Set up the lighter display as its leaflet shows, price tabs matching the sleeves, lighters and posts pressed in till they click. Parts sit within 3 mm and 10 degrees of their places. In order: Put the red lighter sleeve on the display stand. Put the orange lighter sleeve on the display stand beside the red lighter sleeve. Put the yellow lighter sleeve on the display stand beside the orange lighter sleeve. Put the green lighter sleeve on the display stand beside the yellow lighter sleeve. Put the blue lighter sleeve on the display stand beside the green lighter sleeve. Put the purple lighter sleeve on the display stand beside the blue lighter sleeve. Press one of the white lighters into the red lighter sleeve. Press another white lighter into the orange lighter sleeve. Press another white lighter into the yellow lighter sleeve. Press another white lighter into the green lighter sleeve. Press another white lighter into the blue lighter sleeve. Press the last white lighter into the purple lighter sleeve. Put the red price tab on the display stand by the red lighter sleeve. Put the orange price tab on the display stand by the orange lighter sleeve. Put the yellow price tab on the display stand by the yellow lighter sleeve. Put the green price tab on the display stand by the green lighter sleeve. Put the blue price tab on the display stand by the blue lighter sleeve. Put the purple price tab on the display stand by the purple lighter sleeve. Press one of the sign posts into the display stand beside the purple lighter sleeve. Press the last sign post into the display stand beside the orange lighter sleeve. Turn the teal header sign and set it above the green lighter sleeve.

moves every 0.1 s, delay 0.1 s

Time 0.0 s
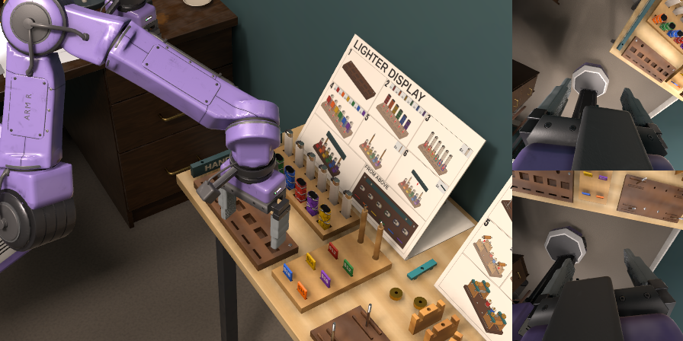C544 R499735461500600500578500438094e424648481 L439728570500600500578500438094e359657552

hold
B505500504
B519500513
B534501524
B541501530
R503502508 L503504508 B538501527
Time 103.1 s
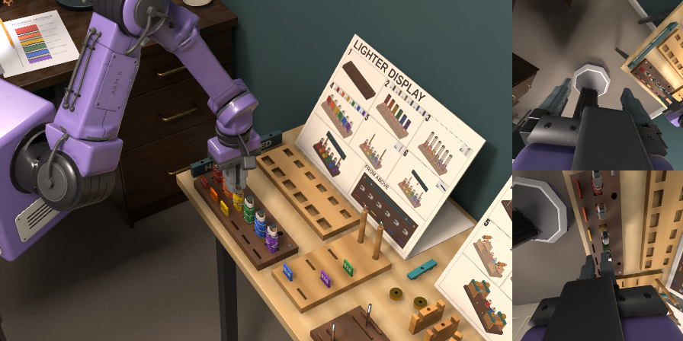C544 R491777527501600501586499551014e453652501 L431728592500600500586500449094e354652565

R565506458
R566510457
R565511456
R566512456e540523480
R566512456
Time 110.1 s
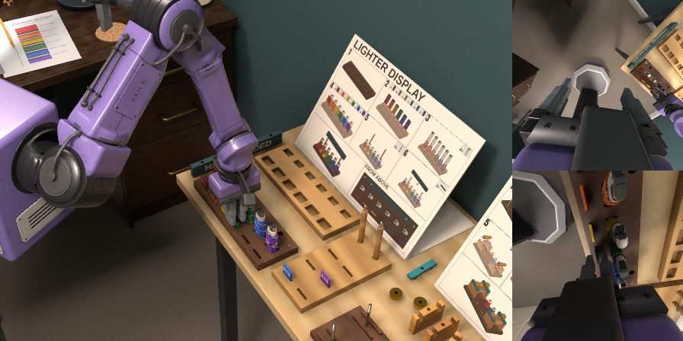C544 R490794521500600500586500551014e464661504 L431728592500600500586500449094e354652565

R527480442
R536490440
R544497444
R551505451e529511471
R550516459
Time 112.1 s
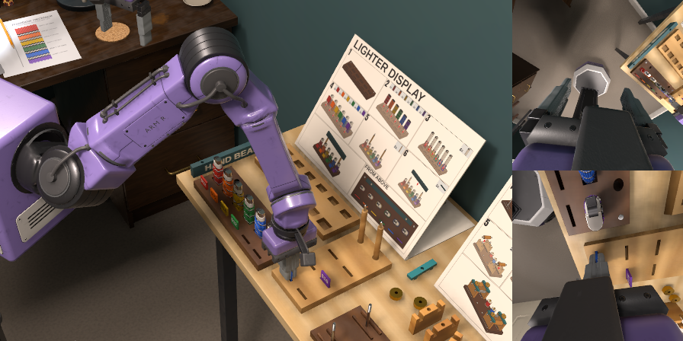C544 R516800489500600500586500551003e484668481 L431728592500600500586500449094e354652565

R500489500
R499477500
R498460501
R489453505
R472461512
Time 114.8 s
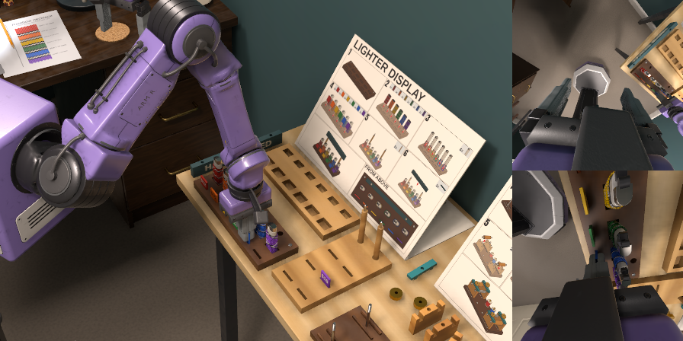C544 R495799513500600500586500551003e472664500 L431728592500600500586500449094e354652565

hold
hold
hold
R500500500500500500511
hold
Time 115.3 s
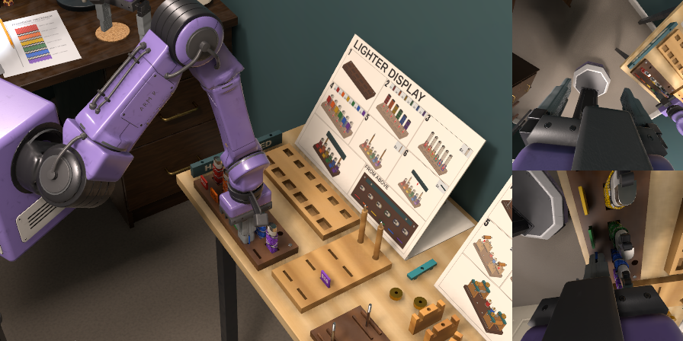C544 R495800513500600500586500551003e473665500 L431728592500600500586500449094e354652565

hold
hold
R500498500
R500488500
R500475500e482481495
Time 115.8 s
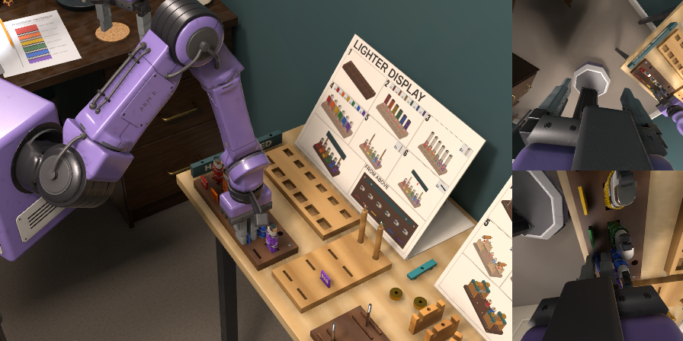C544 R495800513500600500586500551014e473665500 L431728592500600500586500449094e354652565

R500456499
R503443497
R517445487
R533457476
R549478465
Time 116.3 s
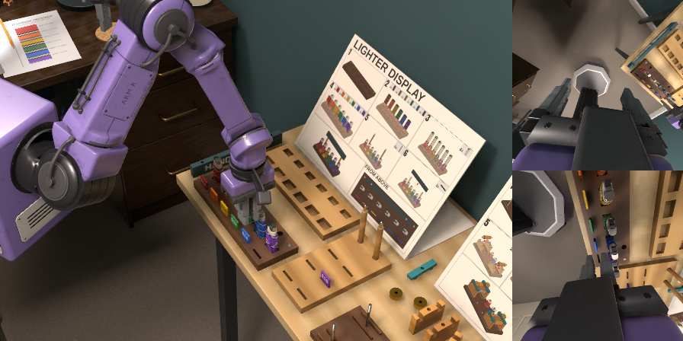C544 R497783511501600500586499552014e463654495 L431728592500600500586500449094e354652566

R558495459
R563507456
R563512455
R561517455e539528478
R557523458
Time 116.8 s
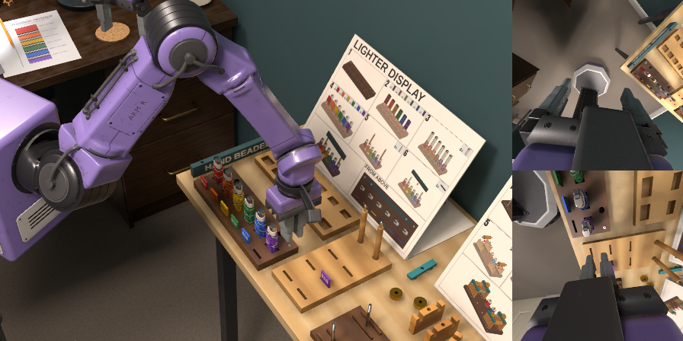C544 R520781496499600500586500551014e472656482 L431728592500600500586500449094e354652565

R545536466
R531546477
R517546487
R507538494
R502524499
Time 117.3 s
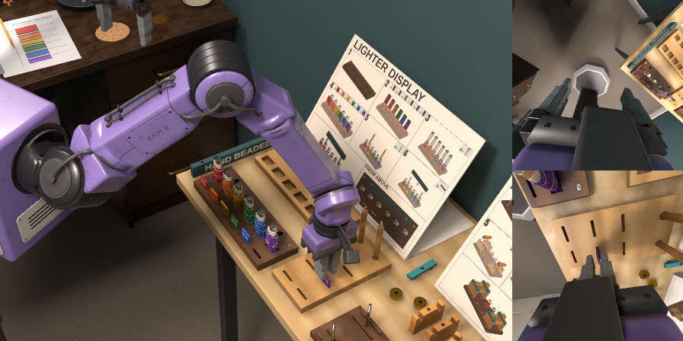C544 R534796485499600500586501552014e487670477 L431728592500600500586500449094e354652565

hold
hold
hold
hold
hold
R500500500500500500486
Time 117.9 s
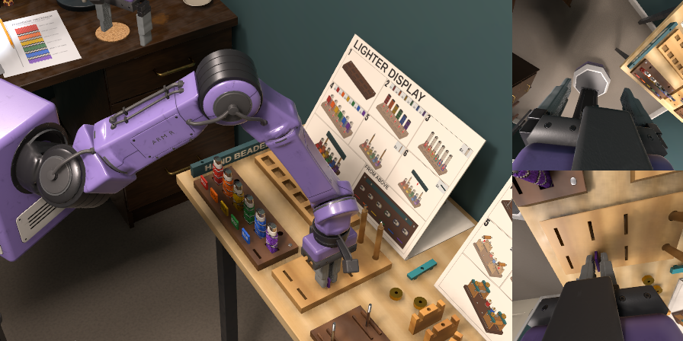C544 R534800485500600500586500551014e490674477 L431728592500600500586500449094e354652565

hold
hold
hold
R500499500
R500492500
R499482500
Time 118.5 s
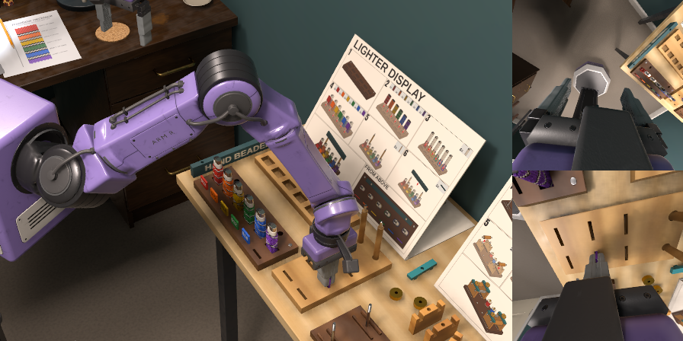C544 R534800485500600500586500551003e490674477 L431728592500600500586500449094e354652565

R498466500
R494453501
R481448502
R466453504
R451474509
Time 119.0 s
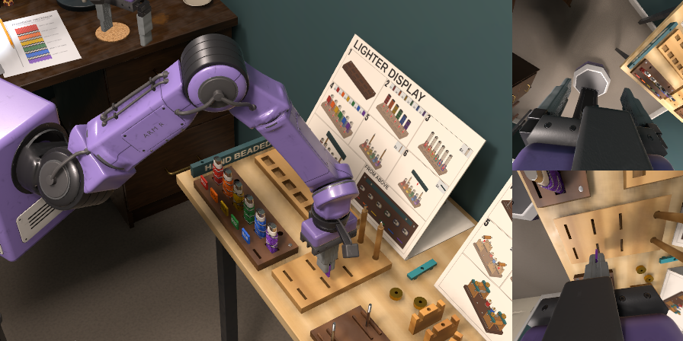C544 R533788485501600500586499551003e483665476 L431728592500600500586500449094e354652565

R441496514e471477515
R438513525e480488525
R441521534
R450526539
R459529537
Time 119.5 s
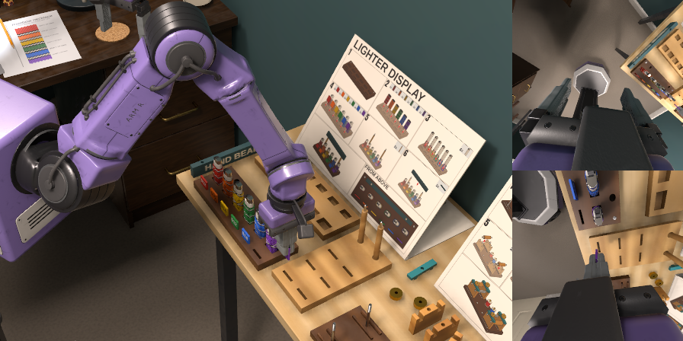C544 R512784492501600500586499551003e472656482 L431728592500600500586500449094e354652565

R472529528
R483526518
R492518509
hold
R499503501
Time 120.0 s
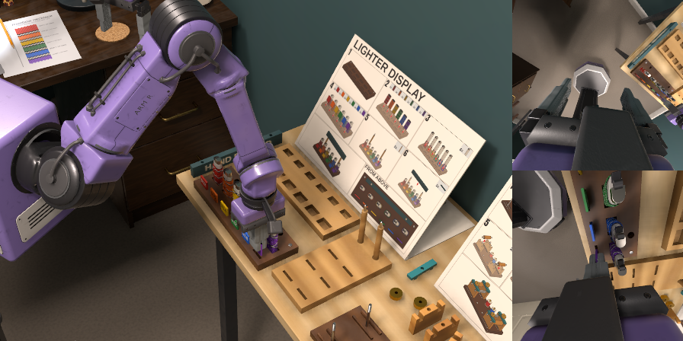C544 R501795503500600500586500551003e474661492 L431728592500600500586500449094e354652565

hold
hold
hold
hold
R500501500
R500502500
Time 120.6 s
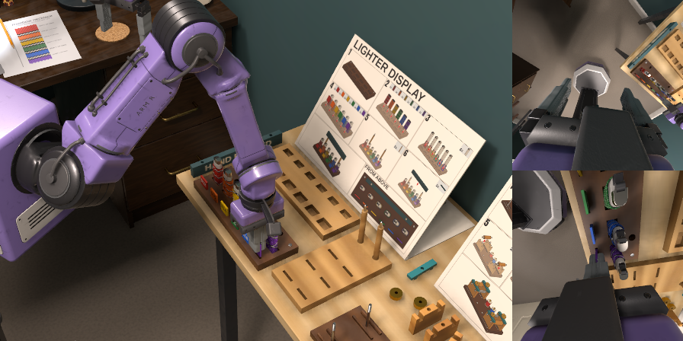C544 R501796503500600500586500551003e474661492 L431728592500600500586500449094e354652565

R500504500
R500506500
R500507500
R500508500
R500508500
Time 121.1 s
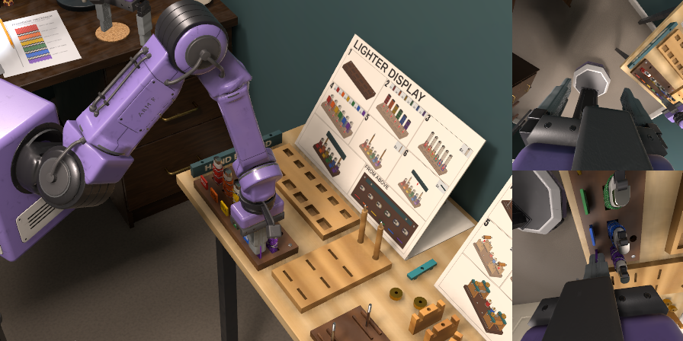C544 R501797503500600500586500551003e476663493 L431728592500600500586500449094e354652565

R500508500
R500506500
hold
hold
hold
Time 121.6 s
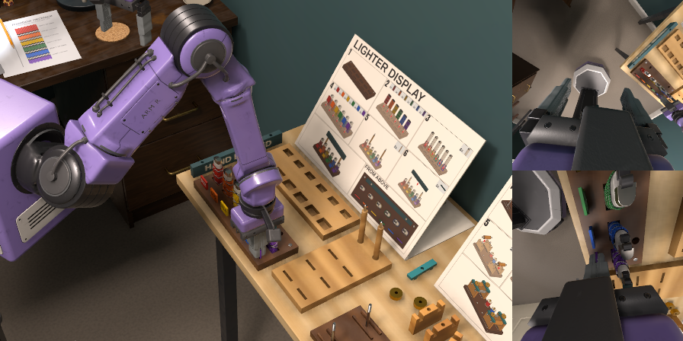C544 R501800503500600500586500551003e477665493 L431728592500600500586500449094e354652565

R500500499500501500511
hold
hold
R500491500
R500479500
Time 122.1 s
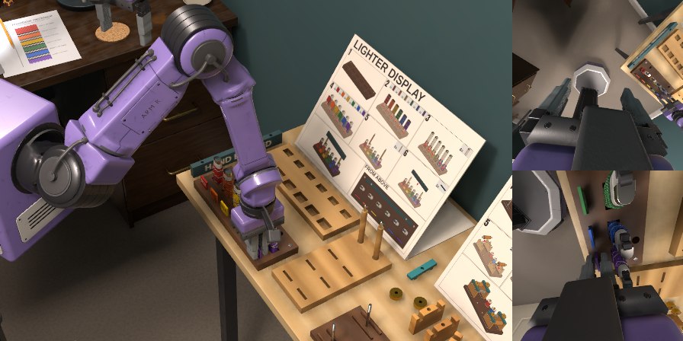C544 R501800503500600500586500551014e477665493 L431728592500600500586500449094e354652565

R500460501
R501444501
R512436503
R527437504e467473484
R545447507500500500500e485487490
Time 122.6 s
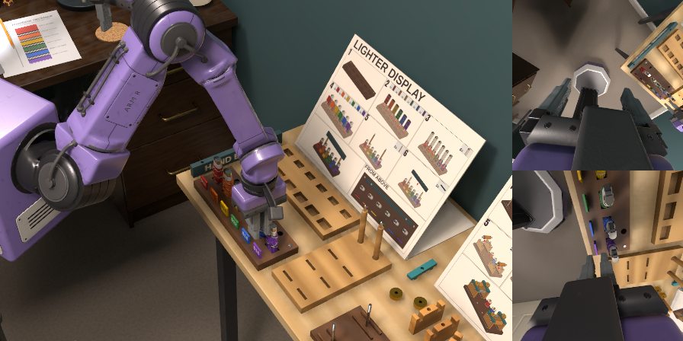C544 R502783504500600500586499551014e468655489 L431728592500600500586500449094e354652565

R560458510500500500508
R568467512
R572471512
R573472512
R573472512
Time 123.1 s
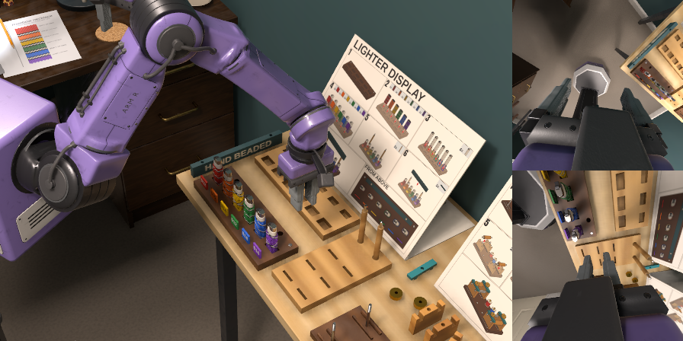C544 R526767507500600500586500551022e467653486 L431728592500600500586500449094e354652565

R571480511
R569492511
R555517509
R536543506
R518561503
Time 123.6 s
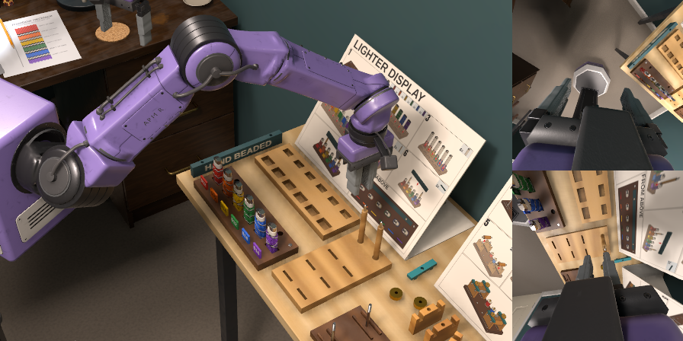C544 R552763512500600500586500551022e481666487 L431728592500600500586500449094e354652565

R506567501e520538512
R501559500e515533511
R499547500
R499531500
R499517500
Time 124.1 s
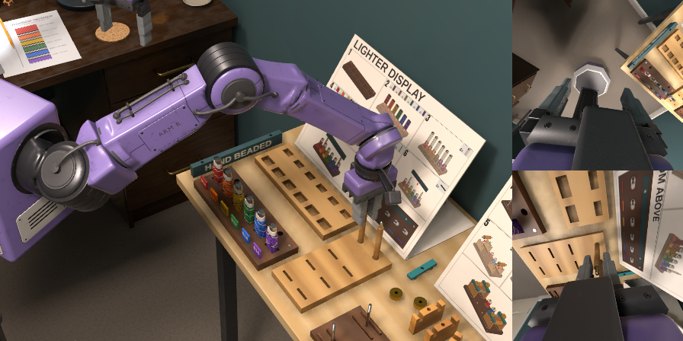C544 R555784512500600500586500551022e490681491 L431728592500600500586500449094e354652565

hold
hold
hold
hold
R500500500500499500478
hold
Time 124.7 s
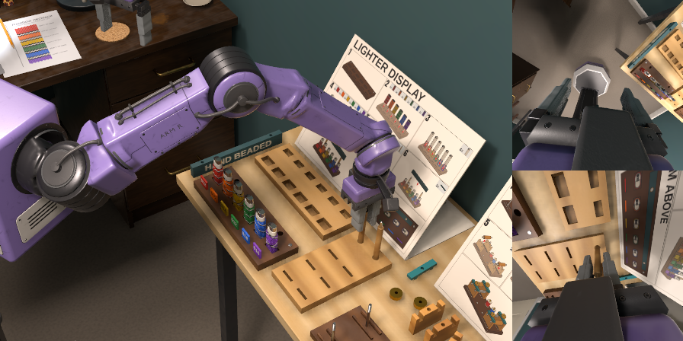C544 R555789512501600500586499551022e490683492 L431728592500600500586500449094e354653565

hold
hold
R500497500
R500491500
R499480500
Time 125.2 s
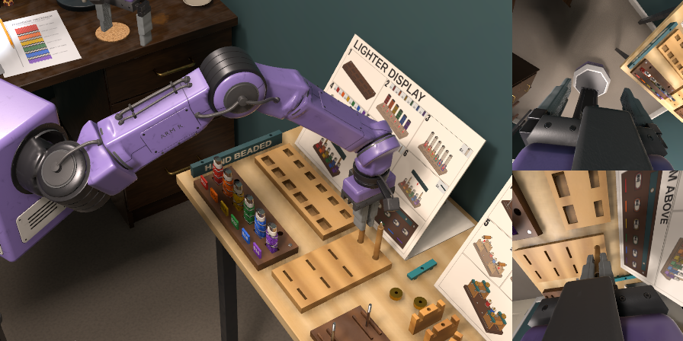C544 R555788512500600500586500551011e490683491 L431728592500600500586500449094e354653565

R498465500
R492455501
R477456502
R459468504
R443487506
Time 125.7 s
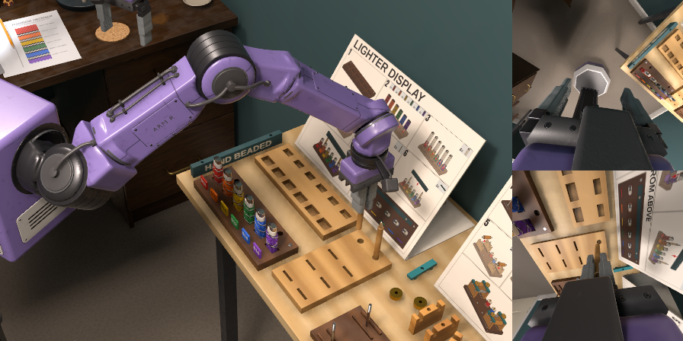C544 R551775513501600501586499551011e486674490 L431728592500600500586500449094e354653565

R434503507
R430514507e469473512
R431519506
R435520506
R444521505
